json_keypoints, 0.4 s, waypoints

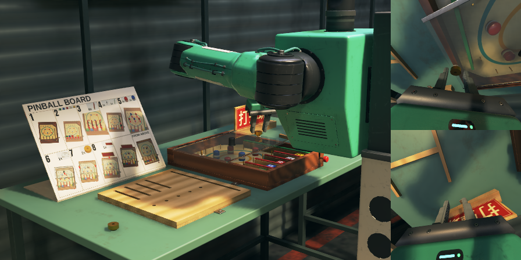R 594 -497 99, 0 0 -100, 33 94 0, 32. L 489 -256 68, 31 -18 -93, 51 86 0, 37. Base. Camera -605 1283 519, 66 -72 -23, -74 -67 -2
{"right": {"points": [594.6, -497.5, 218.8, 585.7, -521.7, 98.8, 602.9, -472.7, 98.9]}, "left": {"points": [452.5, -234.5, 179.7, 503.8, -232.1, 67.6, 474.7, -280.9, 67.6]}, "base": [0.0, 0.0, 0.000]}

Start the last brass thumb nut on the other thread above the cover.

{"right": {"points": [575.3, -453.0, 218.5, 570.2, -478.1, 98.4, 579.3, -427.0, 98.6]}, "left": {"points": [446.8, -193.5, 208.7, 495.2, -188.8, 95.3, 468.0, -238.7, 95.9]}, "base": [0.1, -0.1, 0.000]}
